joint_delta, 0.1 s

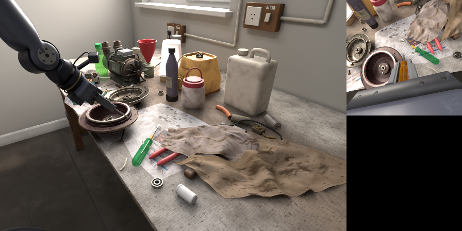R joints 17 46 110 140 19 23, 540 -95 153, 65 2 -76, 4 -100 1, 19. Torso joints 570. Base. Camera 348 -702 461, 50 71 -49, 82 -58 0

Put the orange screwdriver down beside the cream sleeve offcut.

R535581523638696344481 B500500500
